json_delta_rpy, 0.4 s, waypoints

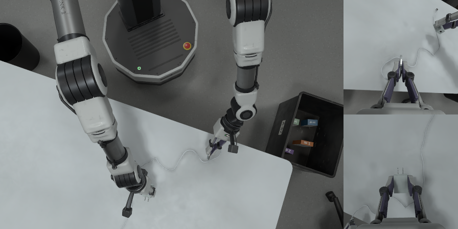R 761 -337 70, 40 2 -91, -57 -78 -27, 33. L 730 -68 76, 39 -60 -70, -63 -73 28, 5. Camera 663 -208 1108, -11 7 -99, 44 90 1

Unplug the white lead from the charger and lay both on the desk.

{"right": {"position": {"x": -11.2, "y": -93.5, "z": -21.3}, "rotation": {"roll": -14.2, "pitch": 2.6, "yaw": -1.5}, "grip": 0.00}, "left": {"position": {"x": 15.9, "y": 6.5, "z": -26.8}, "rotation": {"roll": 10.3, "pitch": -9.1, "yaw": -9.0}, "grip": 0.00}}
